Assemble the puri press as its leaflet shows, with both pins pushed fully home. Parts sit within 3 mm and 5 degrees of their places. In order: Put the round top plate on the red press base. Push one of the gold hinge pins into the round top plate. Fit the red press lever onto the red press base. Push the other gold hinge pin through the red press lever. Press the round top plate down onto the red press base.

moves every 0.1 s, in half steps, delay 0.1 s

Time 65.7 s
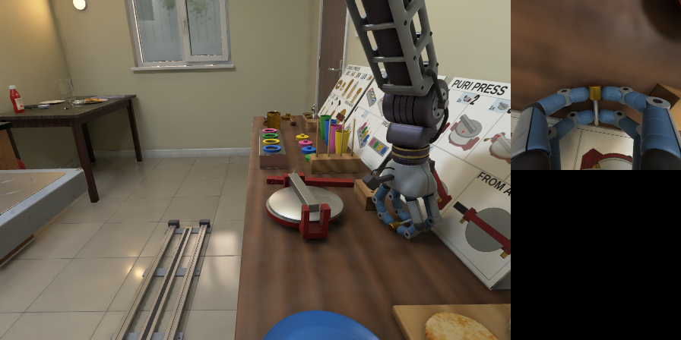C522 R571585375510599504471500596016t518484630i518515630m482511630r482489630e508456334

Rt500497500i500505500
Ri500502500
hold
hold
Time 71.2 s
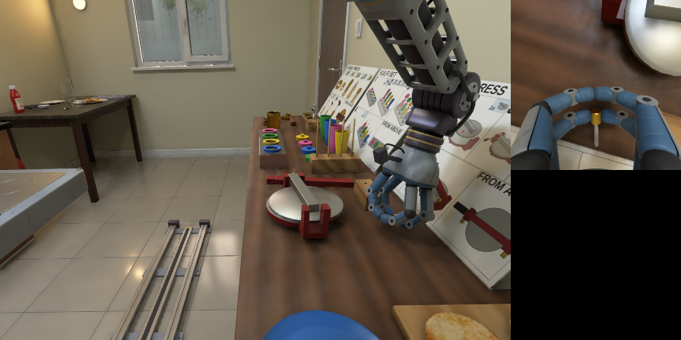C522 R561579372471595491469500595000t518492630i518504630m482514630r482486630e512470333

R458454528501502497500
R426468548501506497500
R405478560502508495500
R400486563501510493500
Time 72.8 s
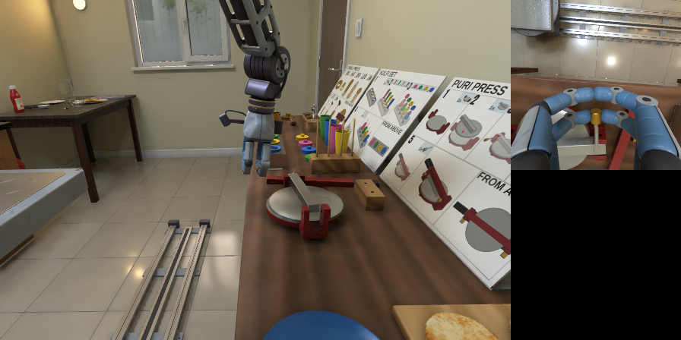C522 R495570414484599498491500600000t518491630i518504630m482514630r482486630e472438359

R498526501
R502510499
hold
hold
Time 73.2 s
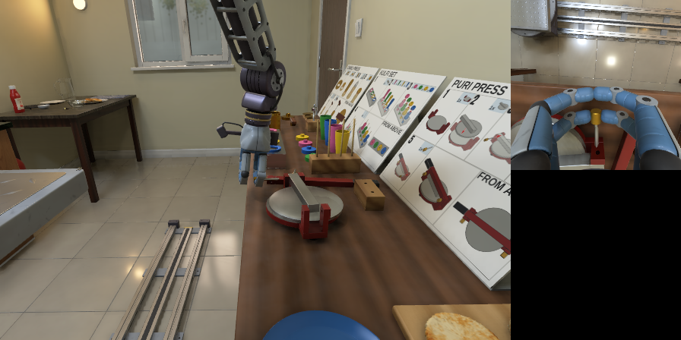C522 R493576415485599499491500600000t518491630i518504630m482514630r482486630e472442361

hold
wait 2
R505502502501500497500
R511504504
R516504505501500497500
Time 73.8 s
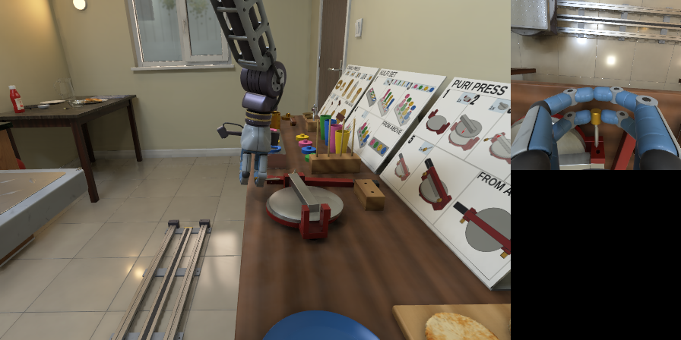C522 R494576415486599499491500600000t518491630i518504630m482514630r482486630e472442361

R521502503
R523500502
R523498502
R526498503
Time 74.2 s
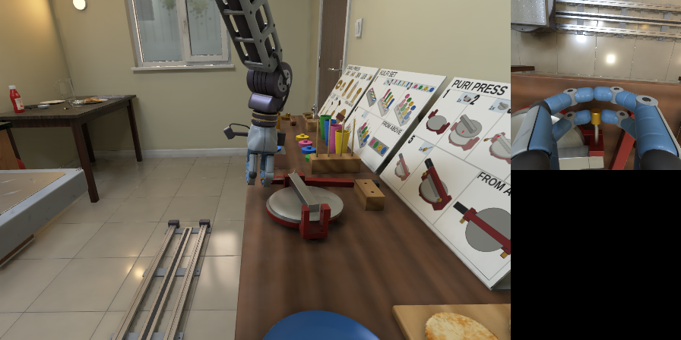C522 R498577415486599499491499600000t518491630i518504630m482514630r482486630e474444361

R532498502t500501500
R532500502t500501500
R530500503t500501499i500499498
R526502503
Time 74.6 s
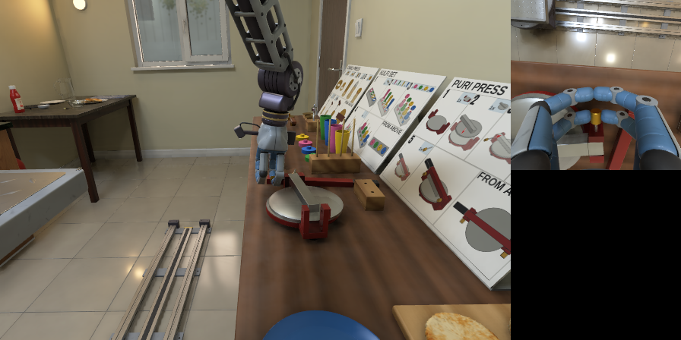C522 R504577416486599499491499600000t518491631i518504630m482514630r482486630e477446360

R523500502
Rt500497500i500503500m500500499r500501499
Rt500491501i500511501m500504500r500497500
R501500502t500488501i500516501m500506500r500494500
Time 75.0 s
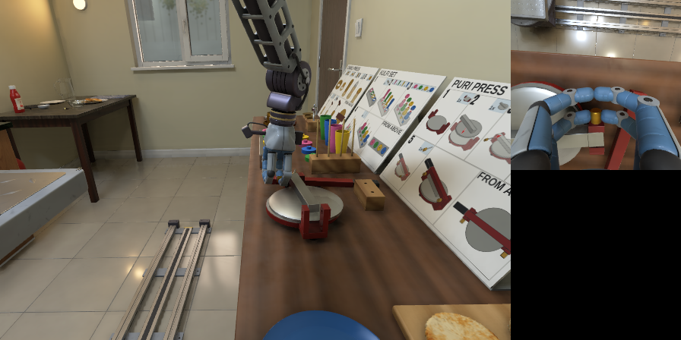C522 R508577416486599499491499600000t518490630i518506630m482514630r482485630e479449360

Ri500514501m500506500
hold
hold
Ri500501500
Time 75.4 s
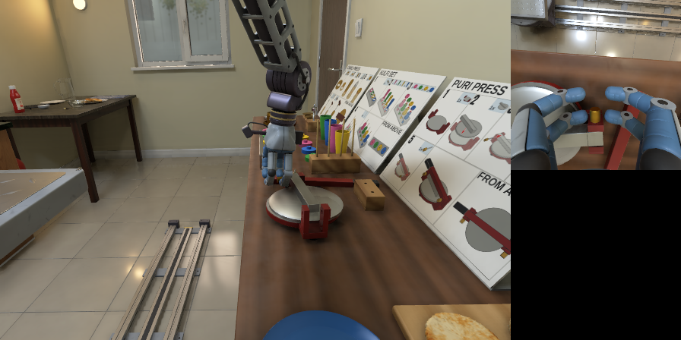C522 R508577416486599499491499600026t518479631i518521631m482520630r482480631e479449360

Rt500501500
Ri500499500
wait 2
R493478499
R490458498500506500500t500498500i500502500m500502500r500498500
R506450495501534497500t500495500i500505500m500505500r500495500
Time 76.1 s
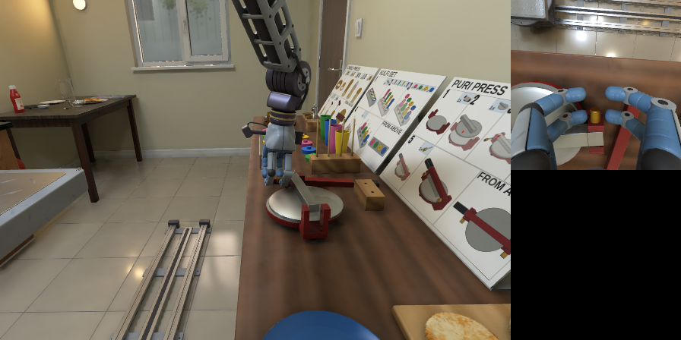C522 R508576416486599499491500600025t518480631i518520631m482521630r482480631e479448359

R528462488499566494500
R539470488498590492500
R536476491496598493500
R533480490495602494500
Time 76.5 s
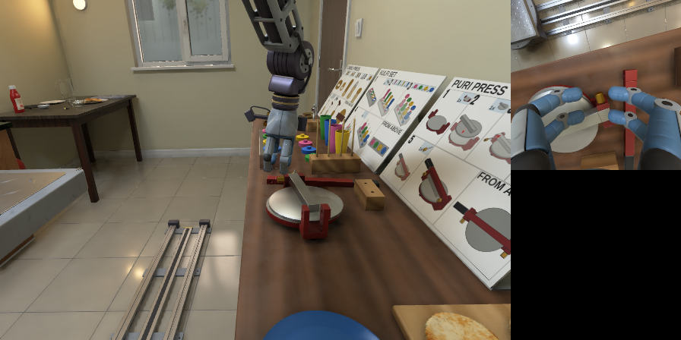C522 R512567415491599504531499595034t518475631i518525631m482525630r482475631e479439356

R531480491494602492500
R534480492493600495500
R534480492494596496500
R532482493494578496500
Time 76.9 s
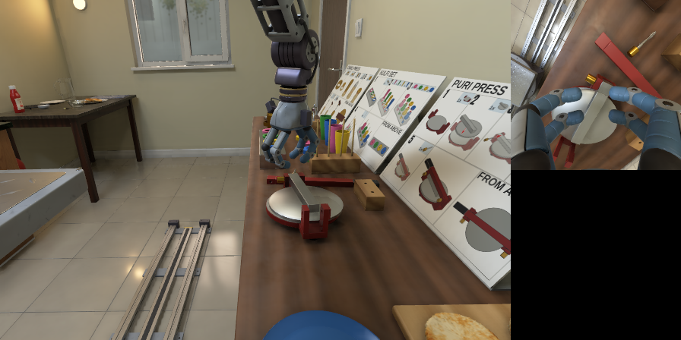C522 R519563413498600504586500551035t518475631i518525631m482526630r482475631e479436354

R525486492495554498500
R516492496497528499500
hold
hold
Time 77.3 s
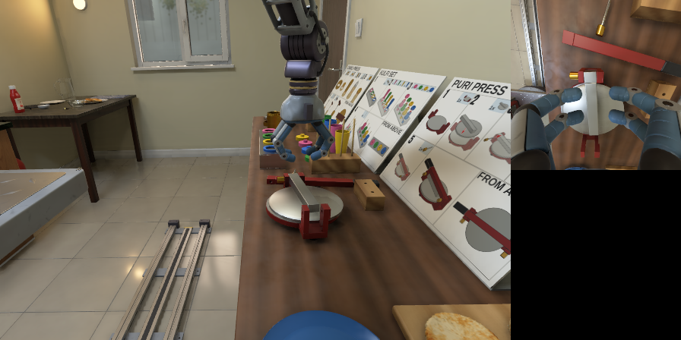C522 R524560411500600501599500512035t518475631i518525631m482526630r482475631e481436353

hold
hold
B500509500
B500525500
R501502502 B500540500
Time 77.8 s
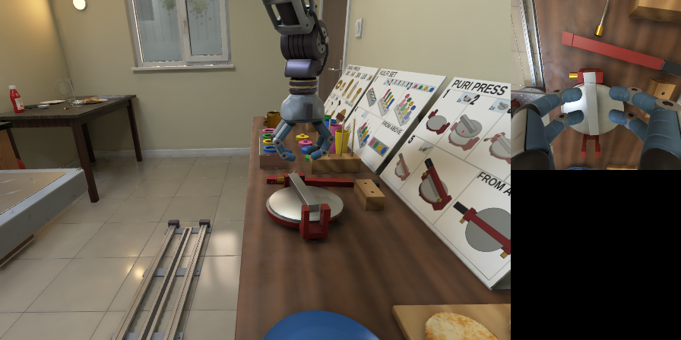C522 R524559412500600501599500511035t518475631i518525631m482526630r482475631e481436353

B500544500
B500537500
B500521500
hold
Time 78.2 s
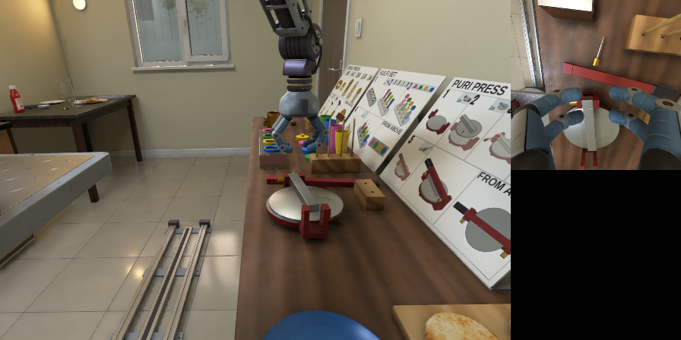C522 R525560429500600501599500512035t518475631i518525631m482526630r482475631e481436370

hold
hold
hold
hold
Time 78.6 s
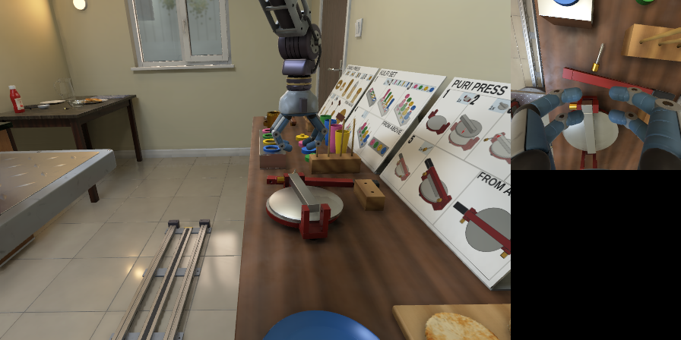C522 R525560430500600501599500512035t518475631i518525631m482526630r482475631e481436371

R513504498500518500500
R528510497498538501500
R540514496496562500500
R542516495494580501500
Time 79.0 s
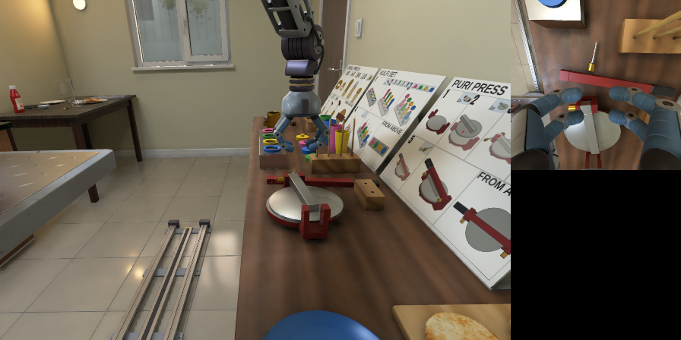C522 R527561430500600500600500499035t518475631i518525631m482526630r482475631e482438371

R542514495494592501500
R542516495496596502500
R540514496496596502500
R540514496497596504500
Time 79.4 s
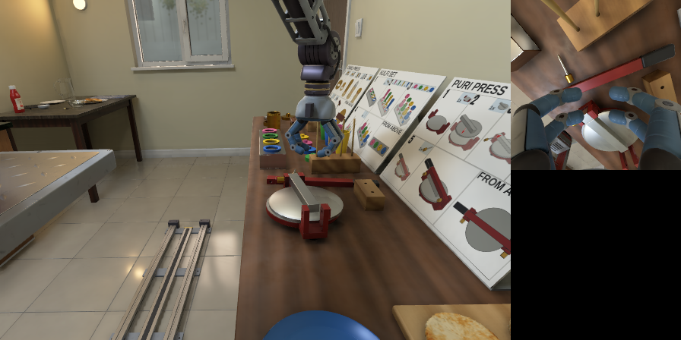C522 R536564429498600497581500441035t518475631i518525631m482526630r482475631e487446371

R540514496498596505500
R542514495498594505500
R546516493498590505500
R544520494499582503500
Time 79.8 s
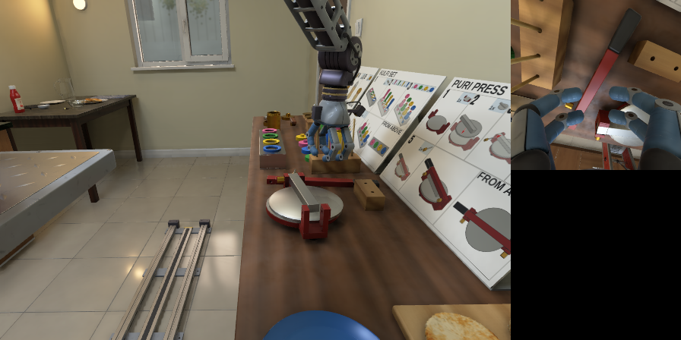C522 R544567427492600498526500403035t518475631i518525631m482526630r482475631e494455369

R533528495501556502500
R519532497501526502500
R509522500500508500500
hold
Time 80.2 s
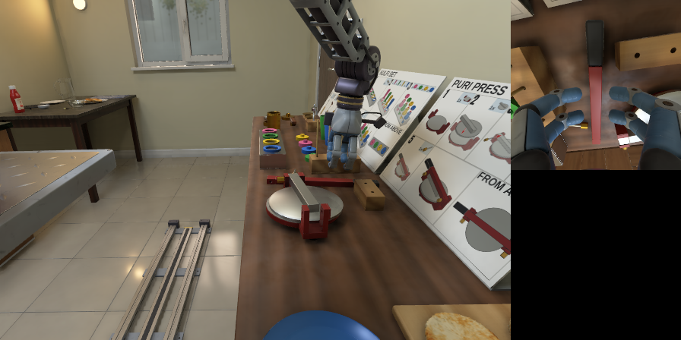C522 R551572427490599502485500401035t518475631i518525631m482526630r482475631e498464367

hold
hold
hold
R497516499
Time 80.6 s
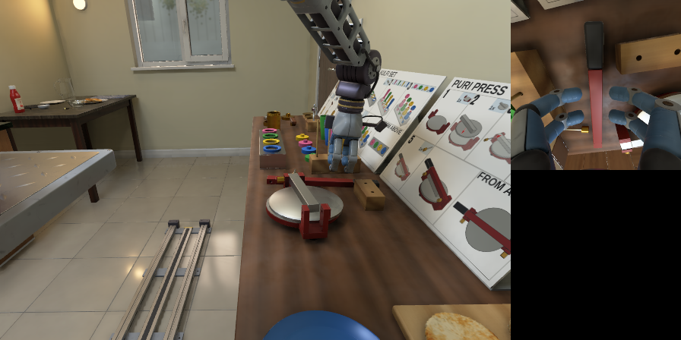C522 R551573427490600501484500401035t518475631i518525631m482526630r482475631e498465367

R497532499
R497544499
R498542501
R498538501
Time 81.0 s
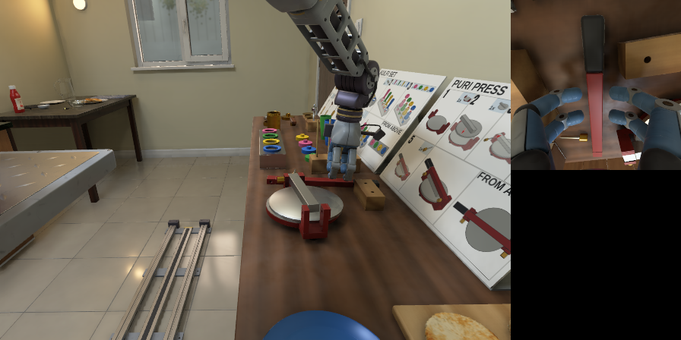C522 R551579427490600501484500401035t518475631i518525631m482526630r482475631e498469368

R498532501
R501518502
hold
hold
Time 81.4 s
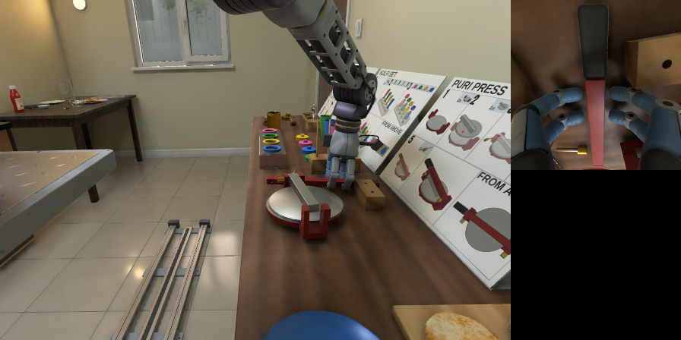C522 R551585427490600501484500401035t518475631i518525631m482526630r482475631e499474368

Rt500504500i500498500m500499500r500502500
Rt500507500i500494500m500495500r500505500
Rt500509500i500491500m500492500r500509500
Rt500509500i500489500m500489500r500511500
Rt500503500i500495500m500495500r500505500
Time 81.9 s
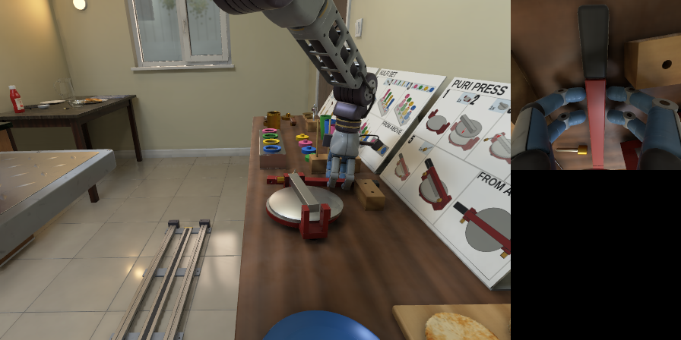C522 R551585427490600501484500401024t518481631i518521631m482522630r482479631e499474368

Rt500496499i500498499m500499500r500501500
R499502498t500503495i500487492m500489493r500511493
Rt500512491i500477484m500478486r500522485
Rt500518488i500472479m500473480r500529479
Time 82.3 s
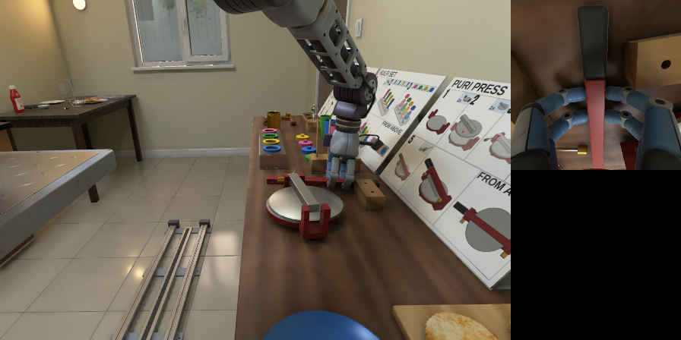C522 R551585427490600501484500401021t518481630i518518631m482518630r482482631e499474368

Rt501517490i500474482m500474483
Rr500528481
hold
Rt499516490
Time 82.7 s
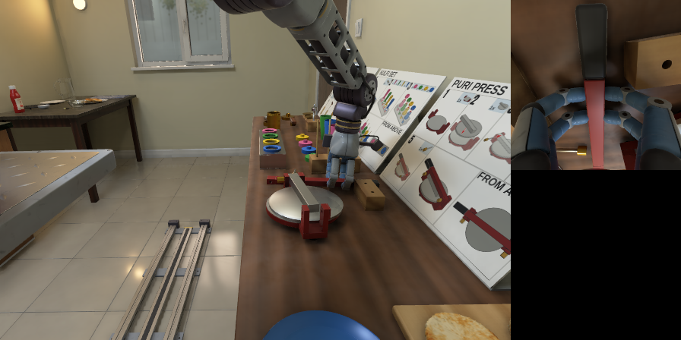C522 R551585427490600501484500401019t519482629i518517630m482517629r482483630e499474368

hold
hold
R500476500
R497452499500498500500
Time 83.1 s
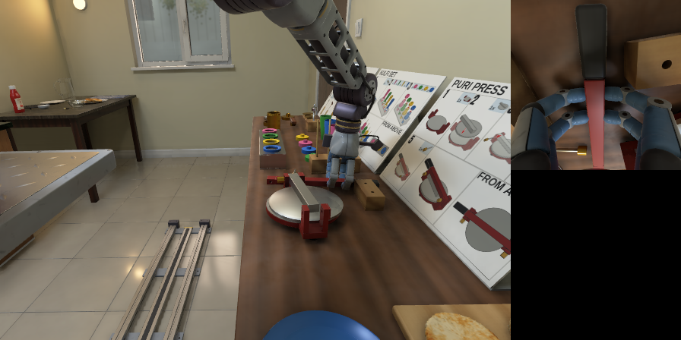C522 R551585427490600501484500401019t518482630i518517630m482517630r482483630e499474368

R485426492500486500500
R470422484500470500500
R461434479500444500500
R457458477499422503500
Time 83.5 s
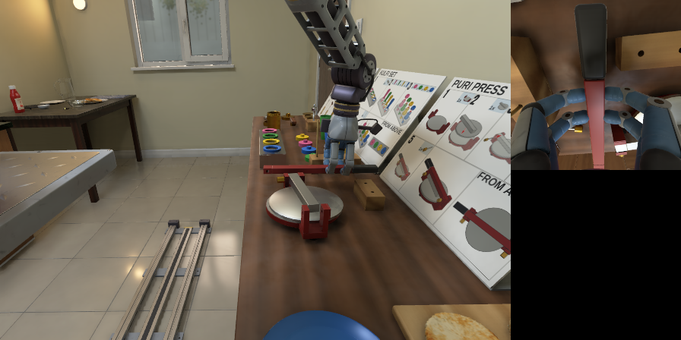C522 R548572425491600501494500400019t517482630i518517630m482517630r482483630e497460368

R455478477499410503500
R455482477500406500500
R455486477500406500500
R455484477498408501500
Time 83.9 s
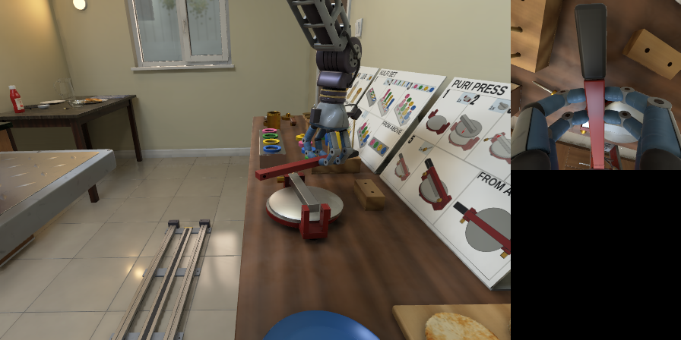C522 R539566420492600495552500414019t517482630i518517630m482517630r482483630e492447368

R455486477498408501500
R454484476498408501500
R451484473498410501500
R449486474498416501500
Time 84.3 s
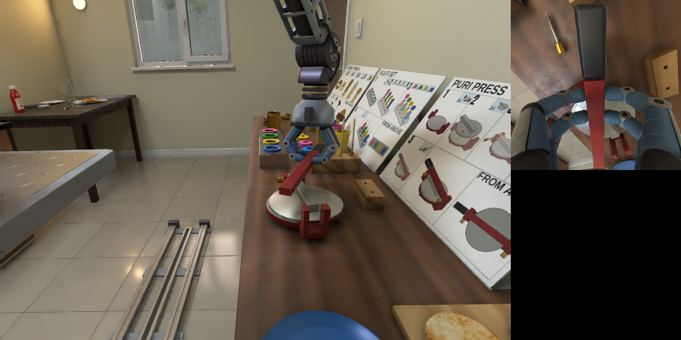C522 R530564415497600491593500464019t517482630i518517630m482517630r482483630e486437367

R461502479500442500500
R476518487501470502500t501516490m500474481r500528479
R488518495
R497506499498498501500
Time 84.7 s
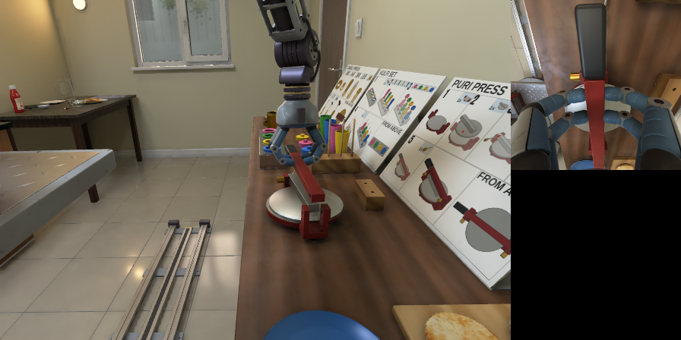C522 R522564411501600491600499507019t517482630i518517630m482517630r482483630e482431367

hold
hold
hold
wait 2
R501502497498502501500
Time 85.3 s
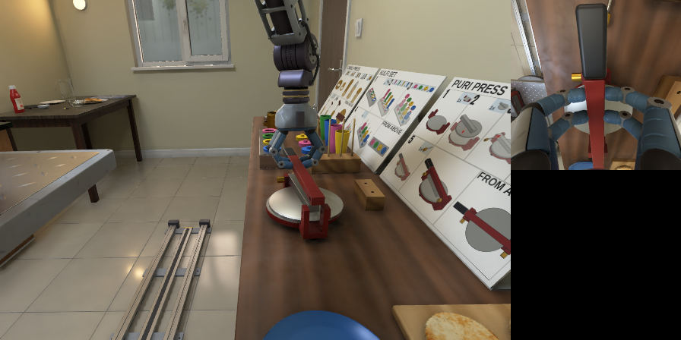C522 R521565411501600491600500508019t518483630i518517630m482517630r482483630e482431367

R500506496498504501500
R500506496
hold
hold
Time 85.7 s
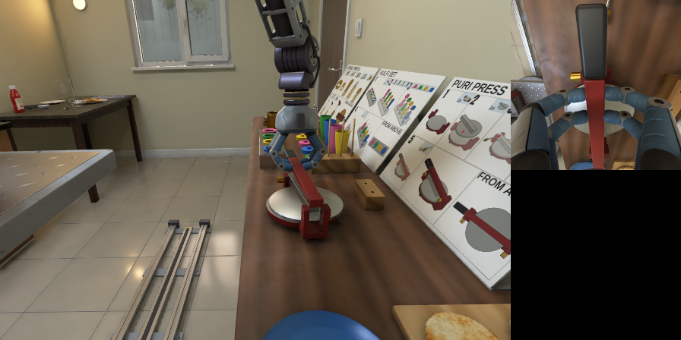C522 R521566410500600490600500506019t518483630i518517630m482517630r482483630e482432368

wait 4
R503504501
R503512501
R500518500
R498520501502500499500
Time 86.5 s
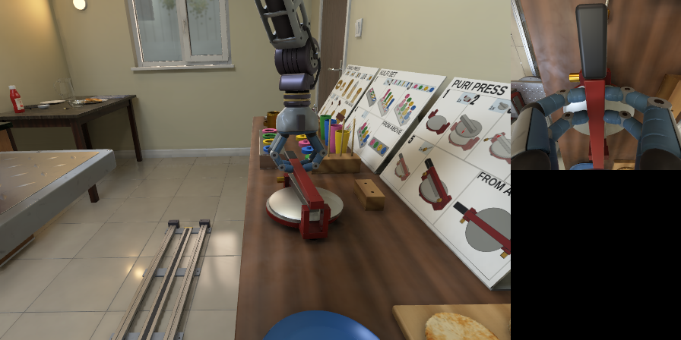C522 R522567410500600490600500506019t518483630i518517630m482517630r482483630e483433368

R498520501
R500520500t500512494i500479488m500479487r500523485
R500512500t500504498i500492497m500492496r500509496
Rt500499500i500499500m500499500r500501500
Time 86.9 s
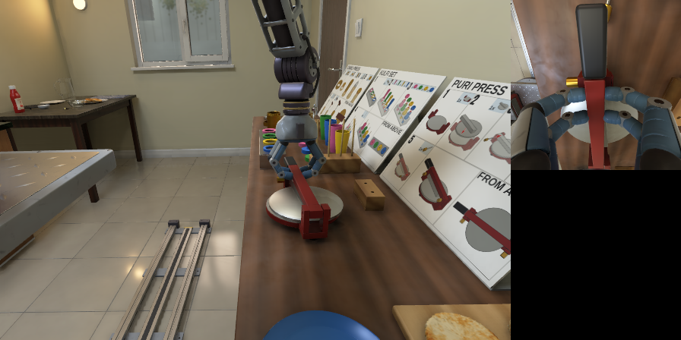C522 R521572410501600491600500506019t518483630i518517630m482517630r482483630e483436369

Ri500501500m500501500r500499500
Rt500499500
Rt500499500i500501500m500501500r500499500
Rt500497500i500503500m500502500r500498500
Rt500493501i500507500m500506500r500493500
Rt500494500i500508499m500507500
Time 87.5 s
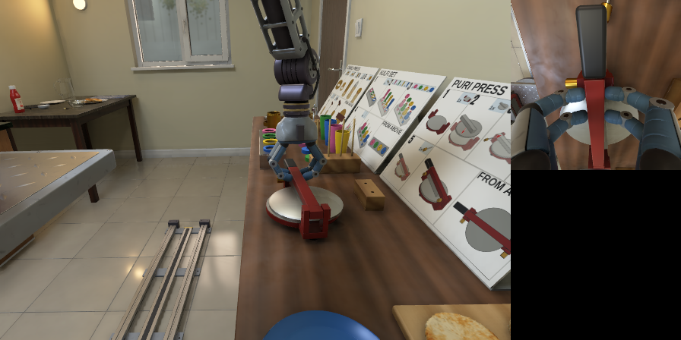C522 R522572410501600491600500506024t518480630i518519631m482520630r482480631e483436369

Rt500497500m500504500r500496499
Ri500503500r500499500
Ri500500501
hold
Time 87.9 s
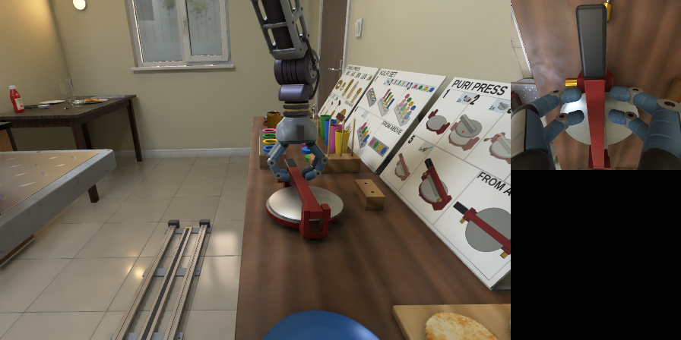C522 R521572410501600491600500506036t518475630i518527630m482525630r482475631e484436369

Ri500498500
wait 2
R500482504
R500464513502502499500t501502500i500499500m500499500r500502500
R507462546509514500500t501505500i500501500m500495500r500504500
R512474579518530500500t500504498i500493497m500493497r500507497
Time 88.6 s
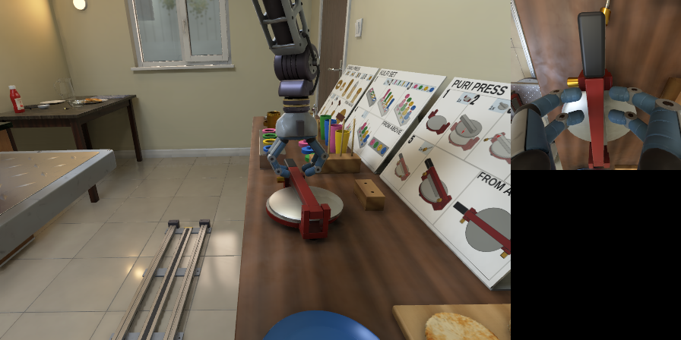C522 R522569412501600491600500506034t518475630i518525630m482525630r482475631e483434369

R516486599526544498500t500499500i500499500m500499500r500501500
R516490604529552495500t500501500i500496500m500499500r500501500
R517498601528550493500t500504499i500493498m500492498r500508497
R512506592525542492500t500500501i500500501m500500501r500500501
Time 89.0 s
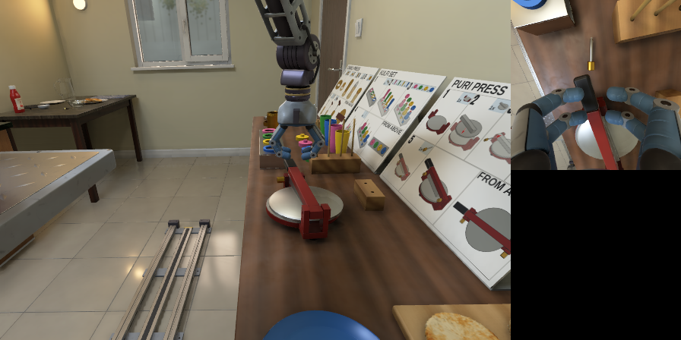C522 R524565430502600507598499478029t518477630i518522630m482521630r482479630e482437371

R508522565517526494500t500500501i500499500m500499500r500501500
R505538538508512498500t500499501i500502502m500504502r500496502
R504544518504504498500
R501540506
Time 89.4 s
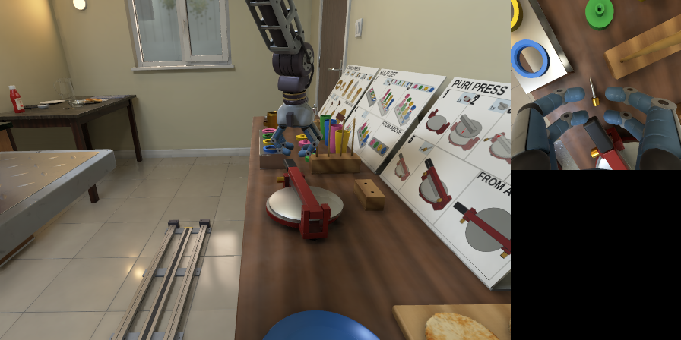C522 R526569445508598517591500458025t518479631i518520630m482519630r482481630e481444376

R498524501
hold
hold
hold
